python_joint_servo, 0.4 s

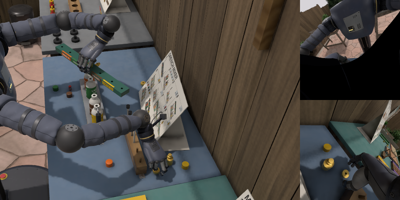R joints 83 42 -99 68 -127 82 -77, 655 -409 39, 0 0 -100, 35 -94 0, 53, tips 15 13 125, 24 81 126, 6 81 125, -10 40 66, -21 39 59. L joints 94 12 -74 71 129 -113 -75, 451 24 278, -9 15 -98, 87 49 -1, 42, tips 16 -15 125, 20 -72 126, 4 -72 125, -12 -72 121, -27 -71 109. Torso joints 667. Base. Camera 315 -1221 1129, 26 72 -64, 96 -29 5
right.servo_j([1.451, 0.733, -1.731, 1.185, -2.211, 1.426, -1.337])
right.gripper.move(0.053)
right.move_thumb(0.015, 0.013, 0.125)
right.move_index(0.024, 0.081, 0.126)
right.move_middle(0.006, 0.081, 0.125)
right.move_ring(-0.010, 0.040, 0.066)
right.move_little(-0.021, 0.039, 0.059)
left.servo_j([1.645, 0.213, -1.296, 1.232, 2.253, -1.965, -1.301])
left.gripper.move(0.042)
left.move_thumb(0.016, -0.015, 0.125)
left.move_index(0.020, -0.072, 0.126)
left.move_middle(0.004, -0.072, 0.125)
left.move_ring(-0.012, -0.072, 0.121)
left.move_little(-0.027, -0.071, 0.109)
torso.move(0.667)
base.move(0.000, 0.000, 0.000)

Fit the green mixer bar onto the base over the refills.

right.servo_j([1.450, 0.732, -1.731, 1.183, -2.212, 1.425, -1.336])
right.move_thumb(0.015, 0.012, 0.124)
right.move_middle(0.006, 0.080, 0.125)
right.move_ring(-0.010, 0.040, 0.065)
left.servo_j([1.859, 0.165, -1.764, 1.167, 2.397, -2.009, -1.960])
left.gripper.move(0.027)
left.move_thumb(0.016, -0.048, 0.116)
left.move_index(0.020, -0.052, 0.121)
left.move_middle(0.004, -0.063, 0.122)
left.move_ring(-0.013, -0.069, 0.121)
